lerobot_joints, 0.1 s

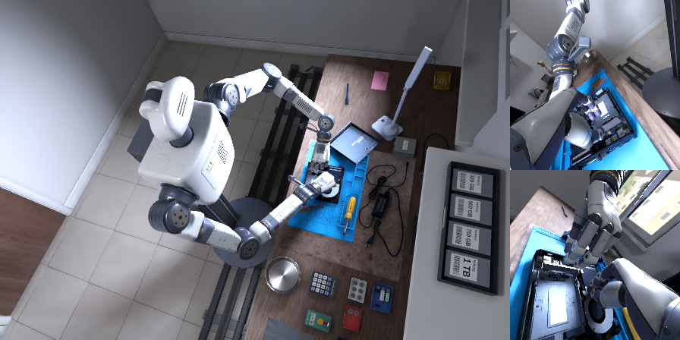R joints 27 -2 -67 66 22 -25 3, 462 213 798, 16 26 -95, 49 82 30, 0, tips 15 49 122, 23 51 125, 6 49 124, -10 42 58, -22 41 53. L joints 14 56 -42 88 105 -60 -91, 399 272 828, 0 -15 -99, -1 99 -15, 22, tips 15 -28 124, 24 -65 125, 6 -65 125, -10 -41 66, -21 -39 59. Torso joints 826. Base. Camera 551 -374 2179, -28 37 -89, 94 30 -18
{"right_j1.pos": 27.2, "right_j2.pos": -1.7, "right_j3.pos": -67.5, "right_j4.pos": 65.8, "right_j5.pos": 22.2, "right_j6.pos": -24.9, "right_j7.pos": 2.7, "right_grip.pos": 0, "right_thumb_x.pos": 15.1, "right_thumb_y.pos": 48.9, "right_thumb_z.pos": 121.7, "right_index_x.pos": 23.0, "right_index_y.pos": 50.6, "right_index_z.pos": 125.4, "right_middle_x.pos": 5.9, "right_middle_y.pos": 48.5, "right_middle_z.pos": 123.5, "right_ring_x.pos": -10.3, "right_ring_y.pos": 42.1, "right_ring_z.pos": 58.1, "right_little_x.pos": -21.9, "right_little_y.pos": 41.1, "right_little_z.pos": 53.1, "left_j1.pos": 14.3, "left_j2.pos": 55.6, "left_j3.pos": -41.6, "left_j4.pos": 87.9, "left_j5.pos": 105.1, "left_j6.pos": -59.6, "left_j7.pos": -91.0, "left_grip.pos": 22, "left_thumb_x.pos": 15.0, "left_thumb_y.pos": -28.4, "left_thumb_z.pos": 124.1, "left_index_x.pos": 24.0, "left_index_y.pos": -64.7, "left_index_z.pos": 125.4, "left_middle_x.pos": 6.4, "left_middle_y.pos": -65.2, "left_middle_z.pos": 125.2, "left_ring_x.pos": -9.6, "left_ring_y.pos": -40.5, "left_ring_z.pos": 65.9, "left_little_x.pos": -21.4, "left_little_y.pos": -39.2, "left_little_z.pos": 59.4, "t1.pos": 825.9, "forward.pos": 0.0, "left.pos": 0.0, "turn_left.pos": 0.0}

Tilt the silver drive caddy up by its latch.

{"right_j1.pos": 28.0, "right_j2.pos": -1.7, "right_j3.pos": -69.0, "right_j4.pos": 64.7, "right_j5.pos": 22.0, "right_j6.pos": -24.0, "right_j7.pos": 4.4, "right_grip.pos": 0, "right_thumb_x.pos": 20.3, "right_thumb_y.pos": 78.9, "right_thumb_z.pos": 101.9, "right_index_x.pos": 18.2, "right_index_y.pos": 31.4, "right_index_z.pos": 115.2, "right_middle_x.pos": 3.6, "right_middle_y.pos": 33.4, "right_middle_z.pos": 113.6, "right_ring_x.pos": -10.3, "right_ring_y.pos": 42.6, "right_ring_z.pos": 56.4, "right_little_x.pos": -21.8, "right_little_y.pos": 42.1, "right_little_z.pos": 51.1, "left_j1.pos": 14.4, "left_j2.pos": 54.1, "left_j3.pos": -41.9, "left_j4.pos": 85.3, "left_j5.pos": 105.0, "left_j6.pos": -59.8, "left_j7.pos": -92.8, "left_grip.pos": 23, "left_thumb_x.pos": 15.1, "left_thumb_y.pos": -28.1, "left_thumb_z.pos": 124.1, "left_index_x.pos": 24.1, "left_index_y.pos": -64.9, "left_index_z.pos": 125.4, "left_middle_x.pos": 6.4, "left_middle_y.pos": -65.3, "left_middle_z.pos": 125.0, "left_ring_x.pos": -9.7, "left_ring_y.pos": -40.2, "left_ring_z.pos": 65.3, "left_little_x.pos": -21.2, "left_little_y.pos": -39.2, "left_little_z.pos": 59.5, "t1.pos": 826.0, "forward.pos": 0.0, "left.pos": -0.2, "turn_left.pos": 0.0}
